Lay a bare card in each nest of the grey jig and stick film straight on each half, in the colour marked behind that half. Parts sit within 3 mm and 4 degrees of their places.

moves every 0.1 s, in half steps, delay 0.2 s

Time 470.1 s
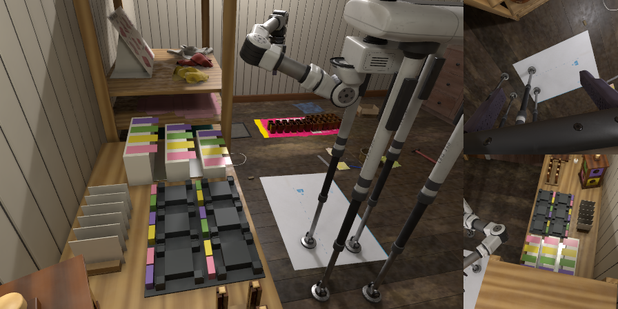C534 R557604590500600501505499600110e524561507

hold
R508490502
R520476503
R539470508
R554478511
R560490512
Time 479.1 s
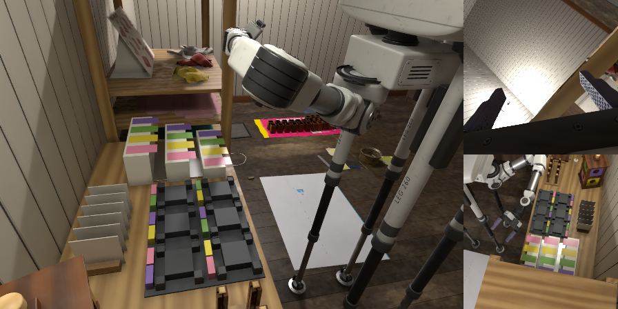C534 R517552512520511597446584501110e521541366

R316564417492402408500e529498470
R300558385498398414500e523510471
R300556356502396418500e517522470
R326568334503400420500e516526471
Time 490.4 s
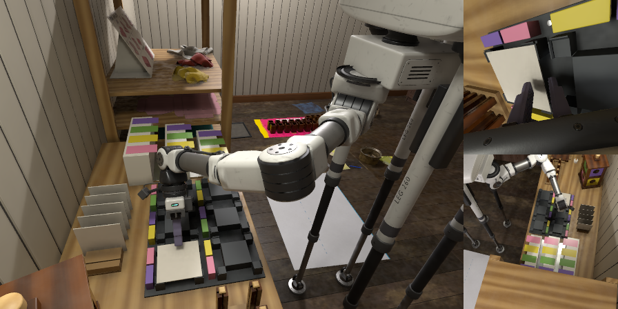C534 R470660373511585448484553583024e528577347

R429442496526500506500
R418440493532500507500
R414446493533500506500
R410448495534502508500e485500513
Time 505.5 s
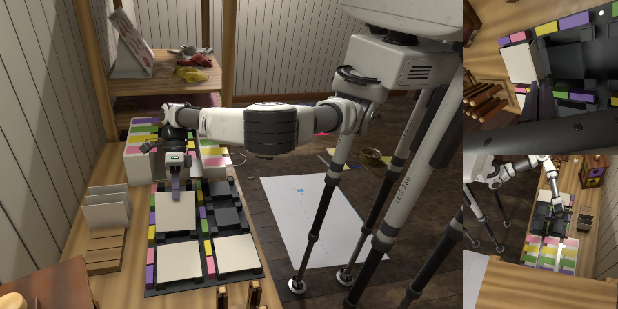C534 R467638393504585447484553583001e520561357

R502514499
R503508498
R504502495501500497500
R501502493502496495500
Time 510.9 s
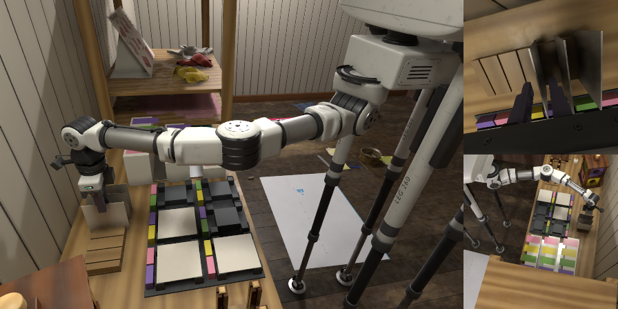C534 R418645388501600500481500598024e507580372

hold
R500498500500500500476
R500500500
hold
hold
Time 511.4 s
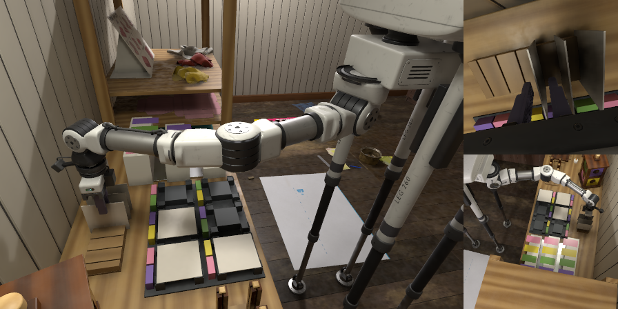C534 R418645389501600500481500598023e507580372

hold
hold
R503486501
R508462502
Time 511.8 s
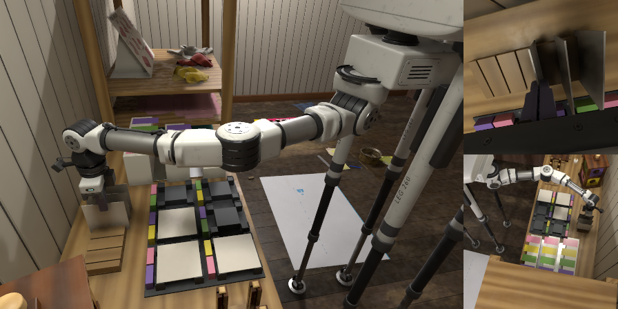C534 R418646388501600500481500598001e507580372

R530444504497500499500
R560440510493500499500
R592452513490500499500e556456427
R610470516485500497500e563460428
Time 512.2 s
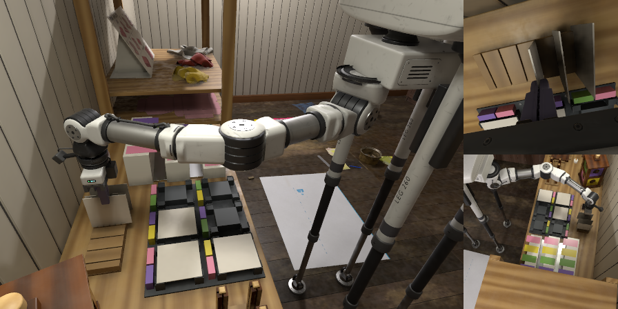C534 R424637389501600498481502598001e511575366

R619488516482500496500e556462441
R620496518479500496500
R623504516477500497500
R622506517476500495500e541472468
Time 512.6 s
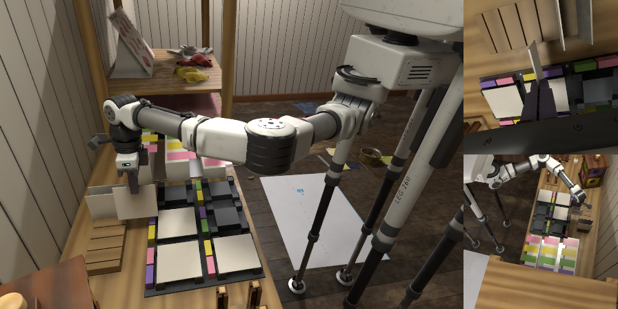C534 R446632392501599486481514597001e522567353

R622508517475500496500e535468476
R622508517475500496500e526468485
R623510516475500496500e520472491
R621510515476500495500e512476498
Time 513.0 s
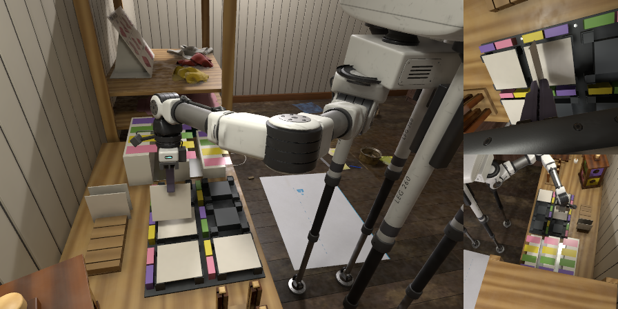C534 R470633395502595469482531593001e530562348

R618512514476500495500e505478502
R615514513476500495500e497486506
R599516513479500496500e488490511
R578520512485500497500
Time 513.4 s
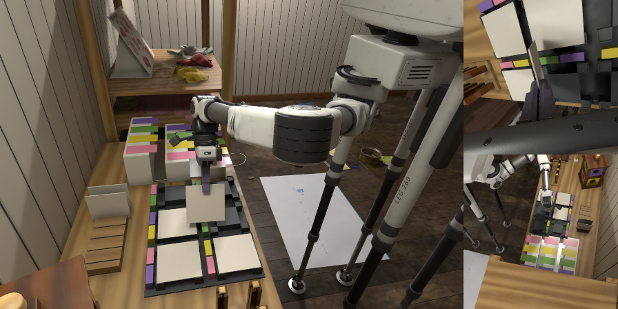C534 R493635398504589454483546587001e531557348

R548518508489500497500
R523510503
R505504502
hold
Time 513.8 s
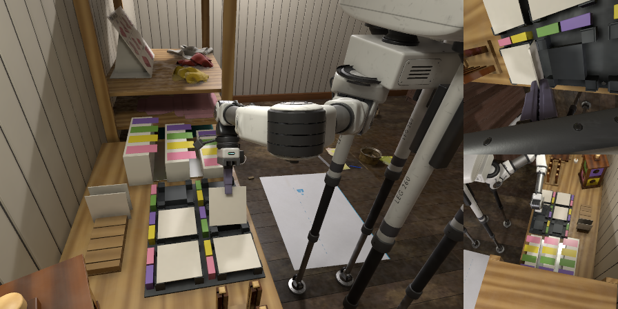C534 R504638400504585447484553583001e529557350

hold
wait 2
R501508502e496494505
R501514502e493488508
R502516499e494486510
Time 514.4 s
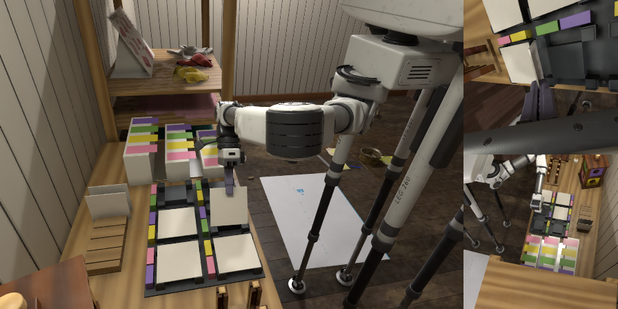C534 R504638400505585447484553583001e529558350

R501512497e498480508
R503506498
R504502495501500497500
R500504496502498495500
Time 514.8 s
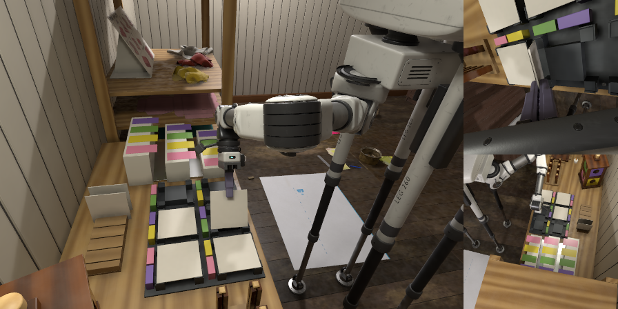C534 R505641399505585447484553583001e528554352

R494506494502494492523
R495504496501494493500
hold
hold
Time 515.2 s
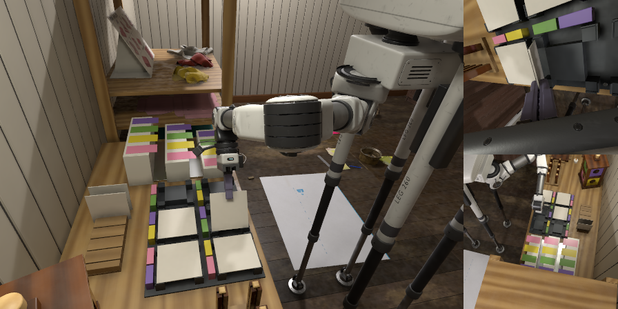C534 R504642399509585448484553583001e528555351

hold
hold
R497502504
R495512516
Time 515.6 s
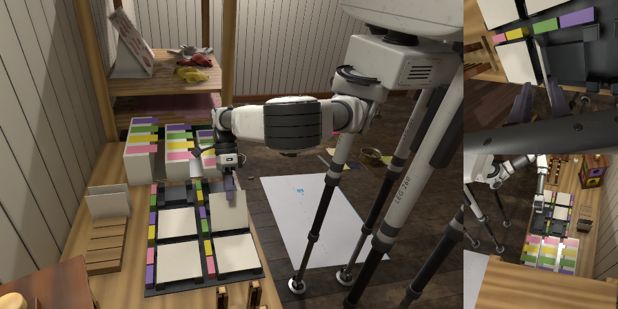C534 R504642398510585448484553583024e528555351

R493524529
R494534538
R494538538
R494542533
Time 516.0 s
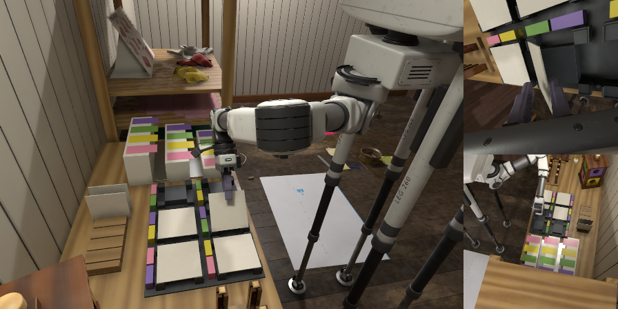C534 R503645402510585448484553583024e525558354

R494542526
R496540521e477524520
R495534516
R497528511
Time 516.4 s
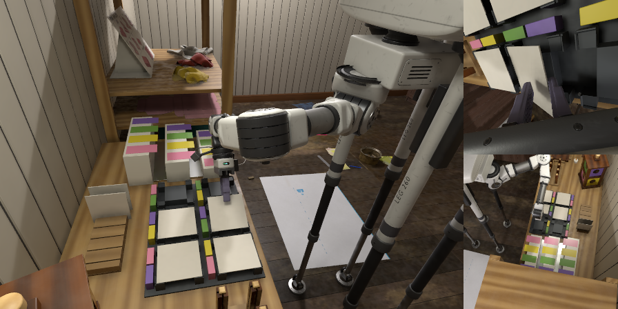C534 R502654409511584447484554583024e516566360

R499524507
R499518507
R499512510
R497506511
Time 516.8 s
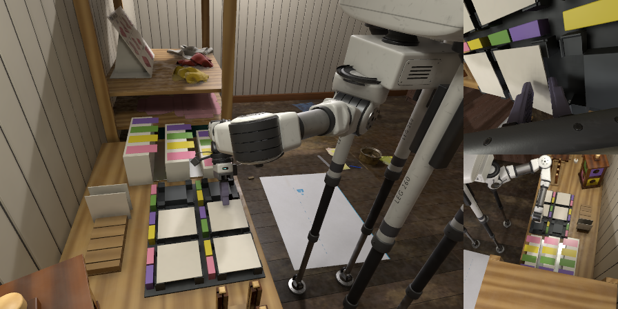C534 R502659411510584447484554583024e514569362

R499502510
hold
R499500503
hold
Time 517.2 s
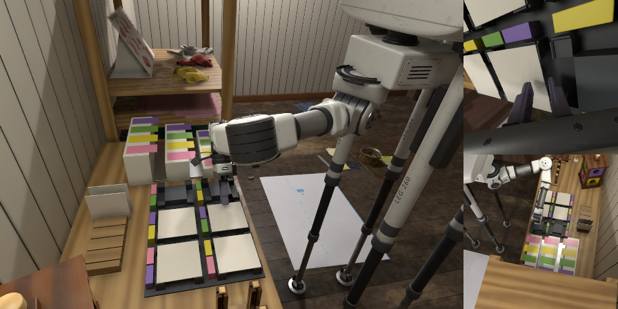C534 R502660413510584447484554583024e513570363

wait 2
R488480500504500500500
R471460498507500501500
R442446496513500502500e520464482
R419448495516500505500e519466485
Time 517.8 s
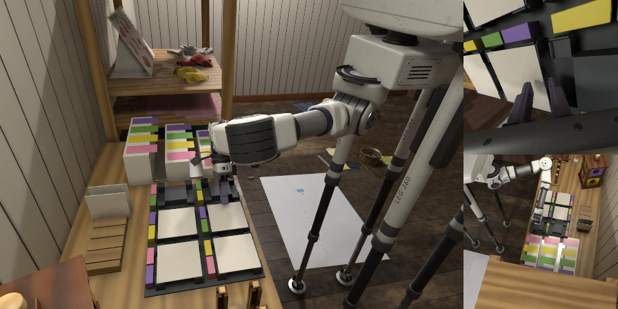C534 R501659413510585448484553583024e513570363

R399452495519500505500e515478487
R389460494521500504500e510492490
R384464494521500504500e503502496
R383468492522500506500e496504505
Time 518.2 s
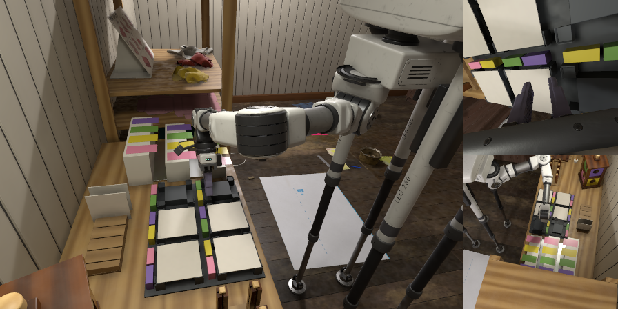C534 R483648412508591459483542589024e517564359

R384470494522502506500e490508510
R383470492522502506500e485510515
R382470495522500506500e477514524
R381472493520500507500e472514532
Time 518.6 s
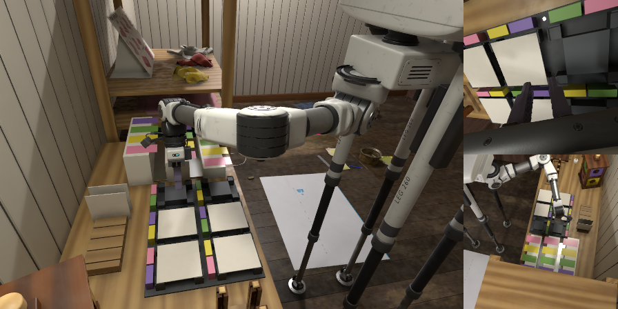C534 R460641410506596473482528594024e516565361

R380472494520500507500
R381476493519500505500
R385486496519500505500
R392498496519500505500e459522566
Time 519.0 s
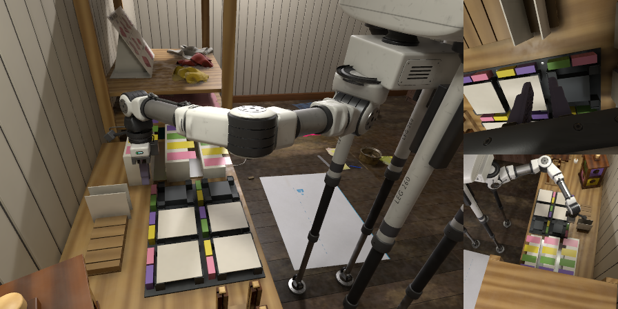C534 R437636409503599487481513597024e510569368

R413510496515500506500
R436516497509500504500
R468516500
R488508500501500502500
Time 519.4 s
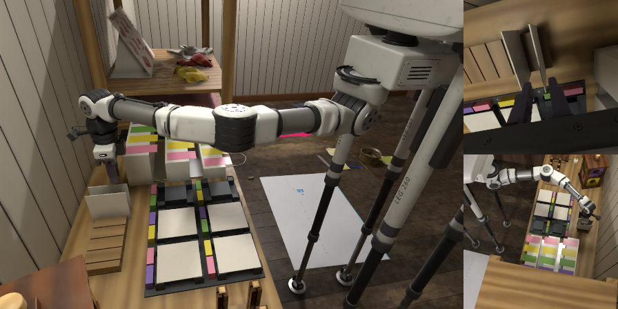C534 R419635408501600498481502598024e504572378

R498502501
hold
hold
R500520500
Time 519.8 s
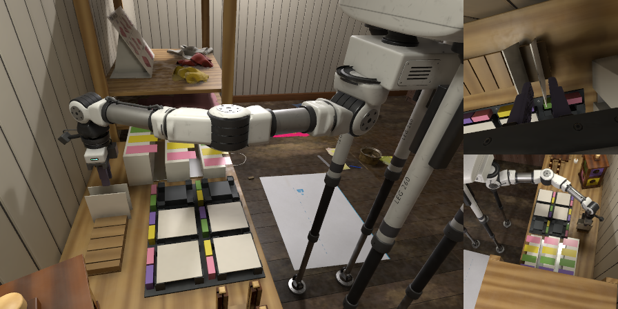C534 R415637408500600500481500598024e502574382

R500538500
R500546500
R498536501
R500520500
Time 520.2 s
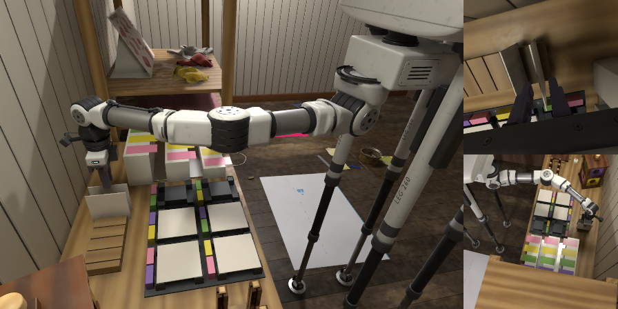C534 R415642408500600500481500598024e501578382

hold
hold
R500500500500500500476
hold
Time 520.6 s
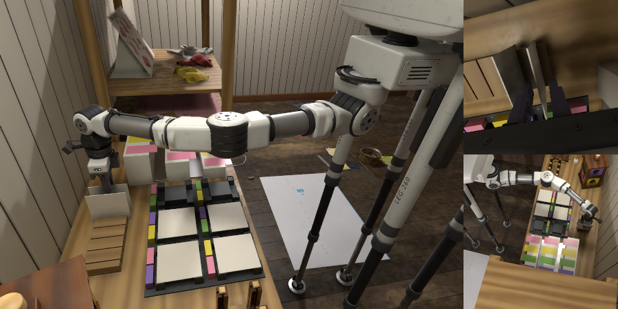C534 R415645408500600500481500598024e501579383

hold
hold
hold
hold
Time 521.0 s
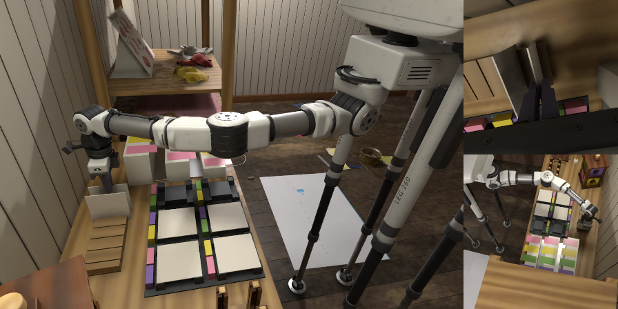C534 R415645408500600500481500598001e501579383

R500496500
R504478500
R515456503
R540442510503500501500e522460453
R565444518507500501500
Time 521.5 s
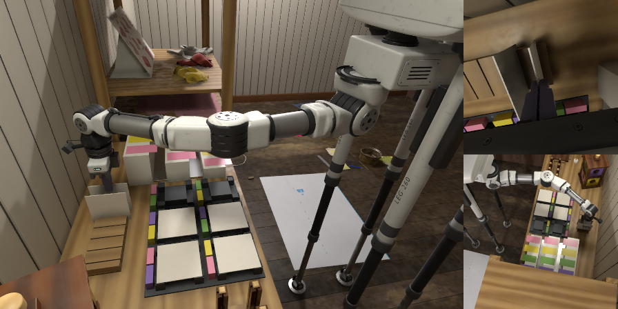C534 R415644408500600500481500598001e502578382

R588458526515500503500
R599476534525500507500
R597492537533500509500e573516402
R586502539537500509500
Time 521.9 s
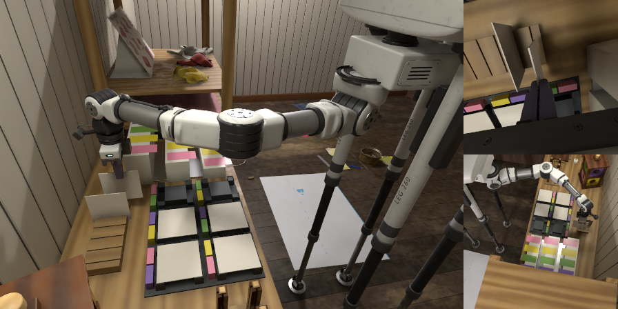C534 R429633412498600506481493598001e512572364

R577508539540500510500
R570512539538500511500
R569516537537498509500
R568516535534498508500e574562452
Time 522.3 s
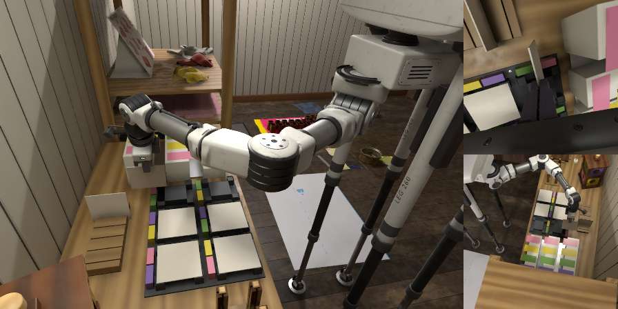C534 R444633419492596527482472594001e523578351

R560520526527500508500
R548520516516500505500
R528514509508500502500
hold
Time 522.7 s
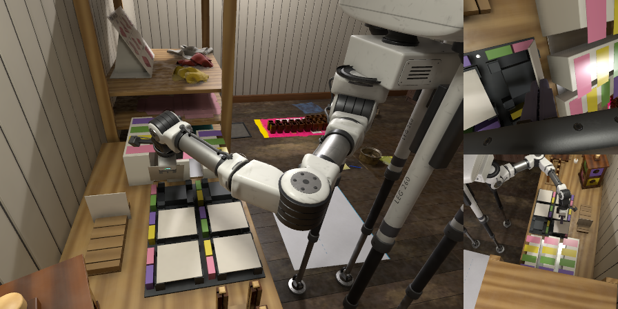C534 R457636425485587548483450585001e537590342

hold
hold
R503512501499502498500
R506522503
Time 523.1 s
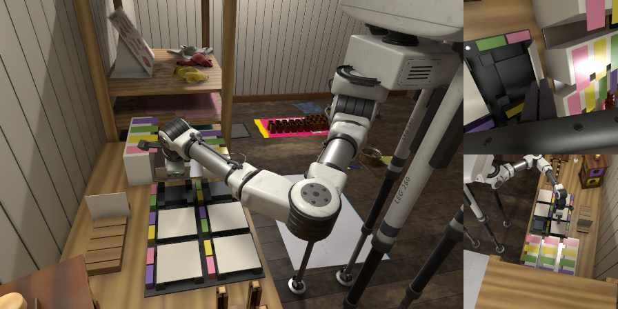C534 R460638427484585551484447583001e541593340

R505524504
R501516502
R502508503
R503504505501500497500
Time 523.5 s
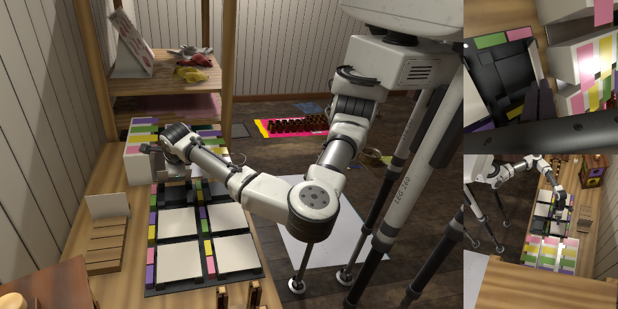C534 R461641427485585551484447584001e541595341

R498504505501504493500
R491506505501506490523
hold
R497504504501502497500
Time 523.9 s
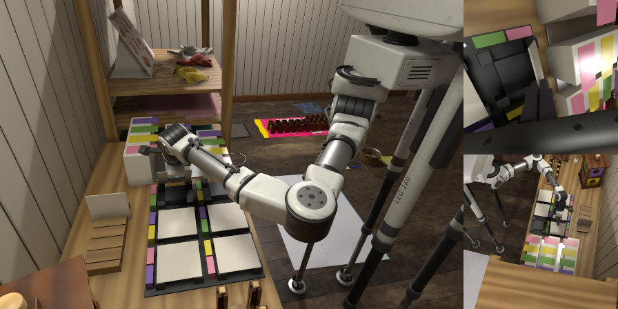C534 R461642428488585551484447584001e540595341

hold
hold
hold
R501500497
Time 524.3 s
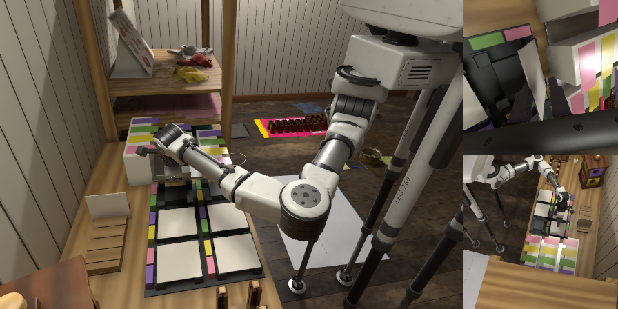C534 R460643428491585552484448584024e538596343

R503510485
R506522469e523504487
R507534459
R507538459
R506542467
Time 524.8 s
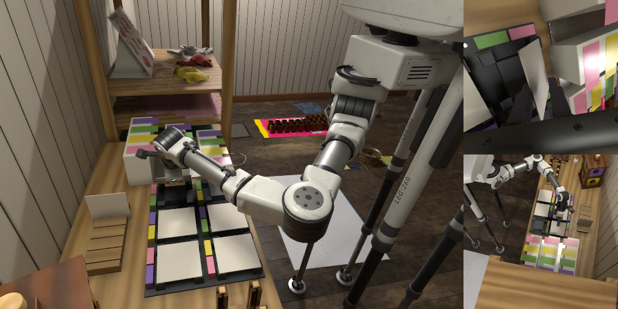C534 R461645426491585552484447584024e540596342

R505542472
R503540477
R504534482
R503530489
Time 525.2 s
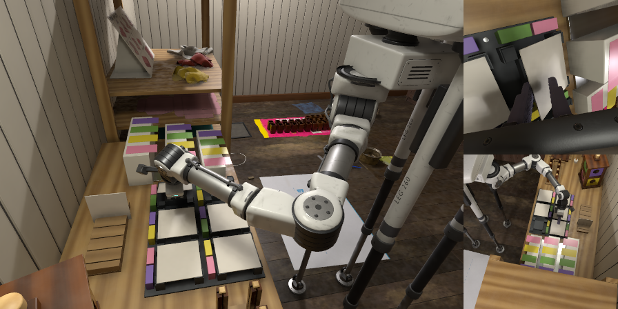C534 R462653419491585552484447584024e545600340

R502524495
R501518493
R502512492e503498498
R503506489
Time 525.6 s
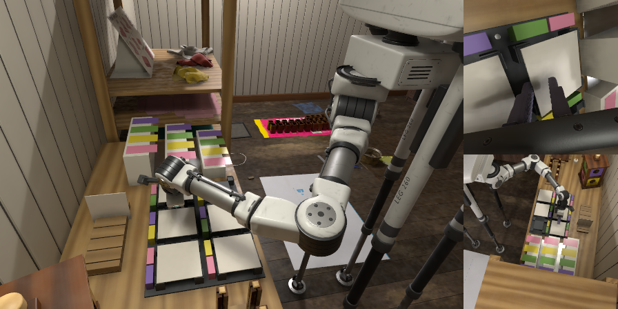C534 R463659416491585552484447584024e547604340

R503502489
hold
R500500496
hold
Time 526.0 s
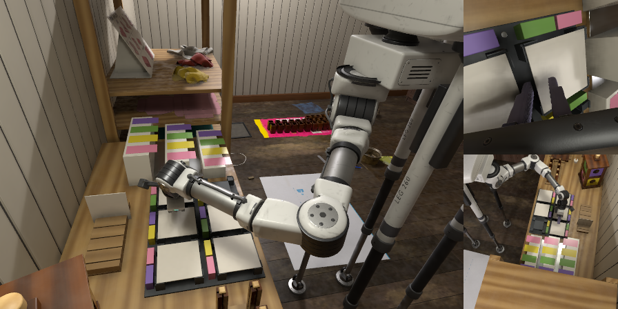C534 R463661414491585552484447584024e548604340

hold
hold
R490484499497500499500
R479466496495500498500
R461448488487500498500
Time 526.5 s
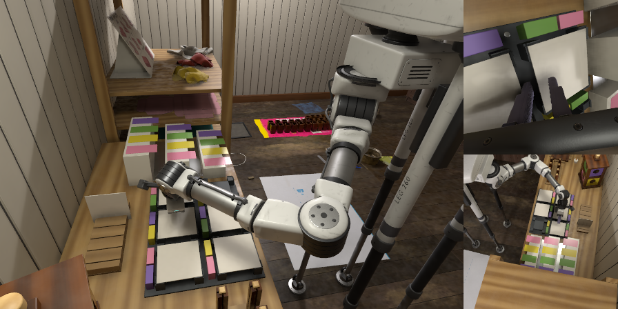C534 R463661414491585552484447584024e547603340

R446442482482500496500
R431440479475500496500e426424528
R423442477472500495500e419416539
R416442474468500495500e415422552
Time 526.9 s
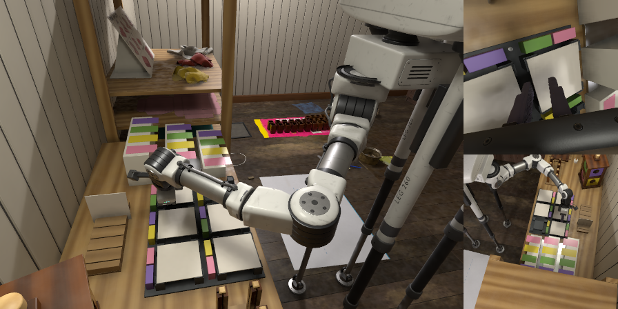C534 R456652411492589545484454587024e540596341

R414446470467500494500
R412450469465498495500
R411458468465498495500e421444583
R413474471469500494500e427454591
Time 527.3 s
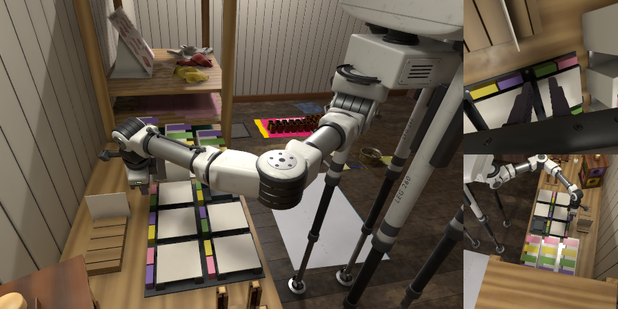C534 R438639405497597523482477596024e520579355

R418492473475500496500
R435510479483500498500
R453516483488500500500
R475516489
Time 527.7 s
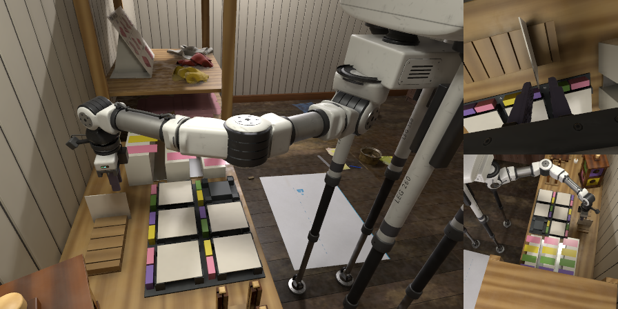C534 R421635400500600504481497598024e507573372

hold
hold
hold
R500520500
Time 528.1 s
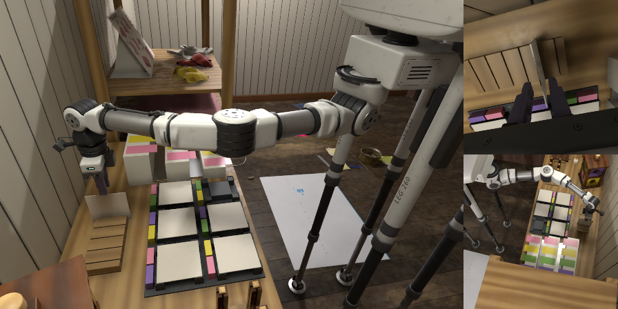C534 R417637398501600500481500598024e504574376

R498540501
R498548501
R498538501498500501500
R500520500
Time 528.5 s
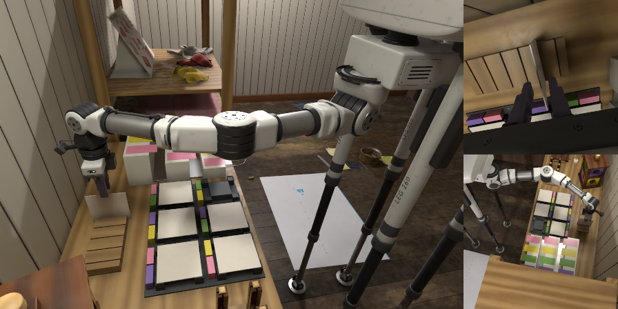C534 R417641398500600500481500598024e504576376

R500508500
hold
R500500500500500500476
hold
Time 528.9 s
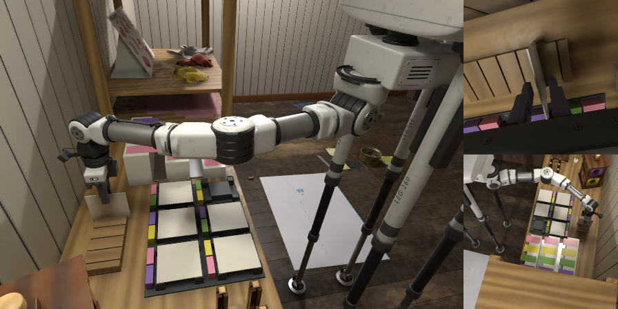C534 R417646398500600499481501598024e504579377

hold
hold
hold
hold
R500498500
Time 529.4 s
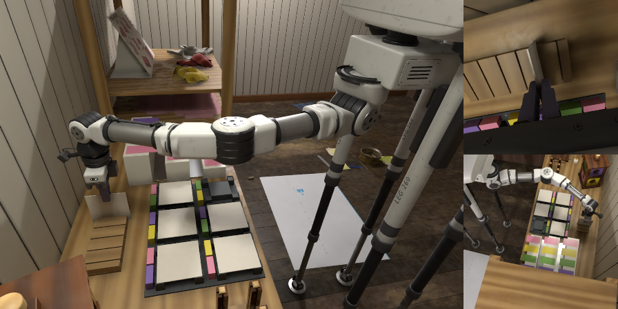C534 R417646398500600499481501598002e504579377

R505478502
R514458504e507472484
R535444510503500501500e525462459
R561444519507500501500e540466436
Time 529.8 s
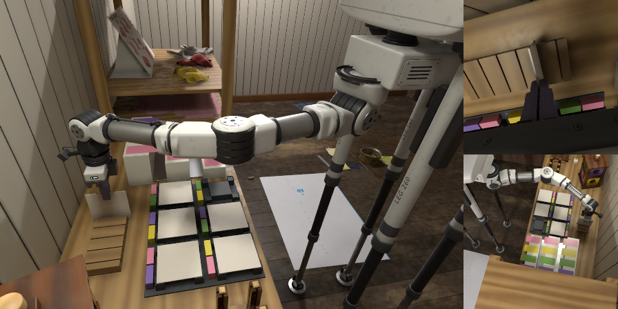C534 R418642399500600499481501598001e505577375

R585458528512500500500e558474419
R596472536515500503500
R603490541518500504500
R603496545519498505500
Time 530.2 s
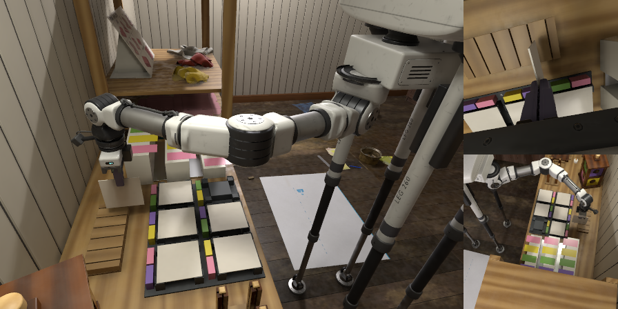C534 R430634403499600504481496598001e512572365

R603502548521498504500e567516435
R601502549523500503500e566516442
R601506549524500505500e570526445
R602508551524500505500e568534450
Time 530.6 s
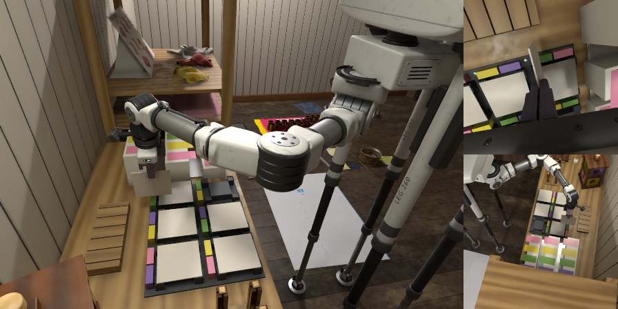C534 R452633412494598519481481596001e528574347

R602508551524500505500e566534458
R602508551524500505500
R601510549524500505500
R598508548522500506500e568542471
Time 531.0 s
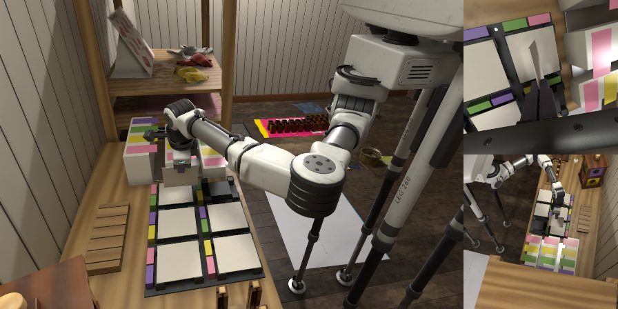C534 R472634422490594533482465592001e542580338

R596512545521500504500e567540476
R589514540519500505500e565540482
R571516529515500503500e557540487
R551516517513502502500e544530493
